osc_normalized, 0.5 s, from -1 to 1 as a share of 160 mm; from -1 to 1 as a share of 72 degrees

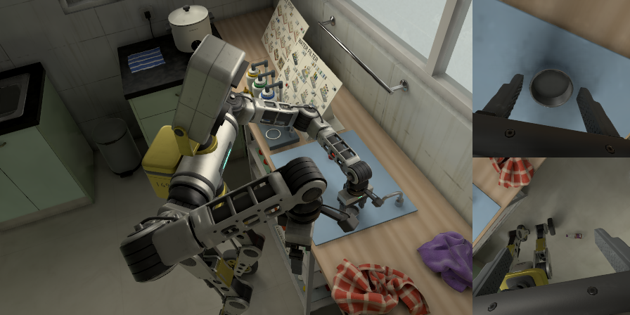R 368 -270 479, 0 0 -100, 0 -100 0, 110. L 495 136 38, 0 0 -100, -75 -66 0, 72. Base. Camera 412 -639 1158, -26 63 -74, 96 26 -12

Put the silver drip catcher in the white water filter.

[0.000, 0.000, 0.000, 0.000, 0.000, 0.000, -1.00, -0.001, 0.002, -0.034, 0.000, 0.000, 0.000, 0.10, 0.000, 0.000, 0.000]
